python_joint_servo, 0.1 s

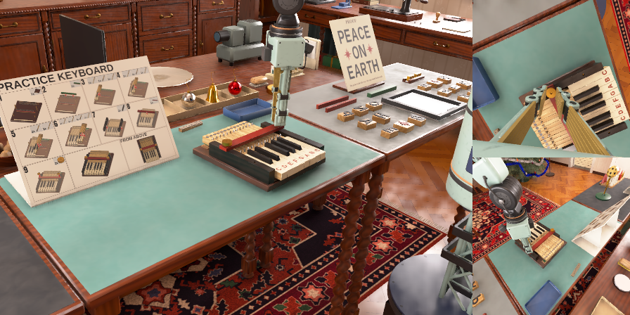R joints 48 40 119 0 21 162, 475 -498 100, 0 0 -100, 51 86 0, 25. Torso joints 166. Base. Camera 1451 386 624, -60 -66 -45, -75 66 3
arm.servo_j([0.842, 0.703, 2.069, 0.005, 0.366, 2.836])
arm.gripper.move(0.025)
torso.move(0.166)
base.move(0.000, 0.000, 0.000)

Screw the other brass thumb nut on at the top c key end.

arm.servo_j([0.842, 0.704, 2.066, 0.005, 0.368, 2.836])
arm.gripper.move(0.035)
